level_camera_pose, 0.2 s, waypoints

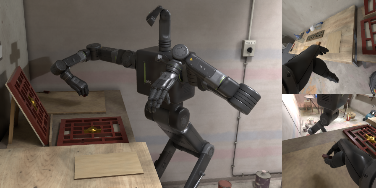R -320 557 1757, 22 86 46, 86 5 -51, 2, tips 15 33 124, 16 55 125, 6 45 63, -10 42 56, -22 41 51. L 82 416 1182, 0 100 0, 70 0 72, 96, tips 15 12 123, 21 -106 124, 4 -106 125, -13 -107 122, -28 -104 102. Base. Camera 1497, 1 30 95, 100 -2 0
R420639689522586546586505449002t500500500i500500500m500500500r500500500l500500500 L520604545500600500570500572096t500500500i500500500m500500500r500500500l500500500 B500500500

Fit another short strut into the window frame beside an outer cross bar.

R438639662536585539566506425000t501513496i502488496r500501499l500501500 L520604546500600500570500572096
